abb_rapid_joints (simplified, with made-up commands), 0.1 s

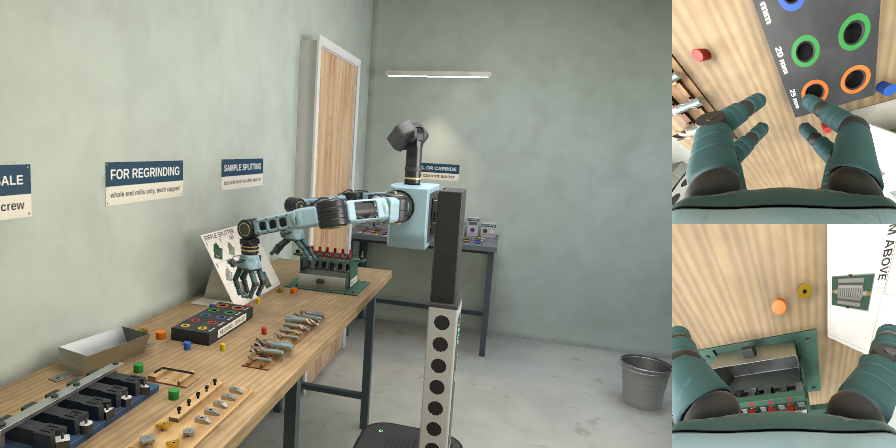R joints 82 4 -86 64 -99 90 -109, 523 21 145, 0 0 -100, 98 -19 0, 112, tips 19 -94 113, 19 93 114, -19 91 116, -19 -93 114. L joints 90 63 -106 74 -85 75 -8, 518 437 106, 0 0 -100, 94 -33 0, 37, tips 18 26 131, 19 -27 131, -19 -26 131, -19 26 131. Torso joints 772. Base. Camera -303 2147 623, 29 -95 -14, -95 -30 5
T_ROB_R: MoveAbsJ [82.0,4.2,-86.1,64.4,-98.8,89.5,-109.3], v10, fine, tool0;
T_ROB_R: g_MoveTo 111.7;
T_ROB_R: Set_thumb [18.9,-94.5,112.7];
T_ROB_R: Set_index [18.6,93.4,113.6];
T_ROB_R: Set_middle [-18.6,90.7,115.7];
T_ROB_R: Set_ring [-18.6,-93.2,113.7];
T_ROB_L: MoveAbsJ [90.4,62.6,-105.8,74.3,-85.4,75.1,-8.4], v10, fine, tool0;
T_ROB_L: g_MoveTo 36.5;
T_ROB_L: Set_thumb [18.2,26.2,131.3];
T_ROB_L: Set_index [18.6,-26.5,131.4];
T_ROB_L: Set_middle [-18.6,-26.1,130.8];
T_ROB_L: Set_ring [-18.6,25.7,131.2];
Set_torso [772.1];
Set_base [0.0,0.0,0.0];

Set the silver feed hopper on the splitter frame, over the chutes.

T_ROB_R: MoveAbsJ [82.0,4.0,-86.1,64.2,-98.9,89.6,-109.3], v150, fine, tool0;
T_ROB_R: Set_thumb [18.8,-94.7,112.5];
T_ROB_R: Set_index [18.6,94.4,113.5];
T_ROB_R: Set_middle [-18.6,94.0,112.5];
T_ROB_R: Set_ring [-18.6,-94.5,113.4];
T_ROB_L: MoveAbsJ [90.4,62.6,-105.8,74.2,-85.4,75.1,-8.5], v150, fine, tool0;
T_ROB_L: g_MoveTo 36.8;
T_ROB_L: Set_thumb [18.2,26.1,131.6];
T_ROB_L: Set_index [18.6,-26.3,131.4];
T_ROB_L: Set_middle [-18.6,-26.2,130.8];
T_ROB_L: Set_ring [-18.6,25.2,131.4];
Set_base [-0.8,29.3,0.1];
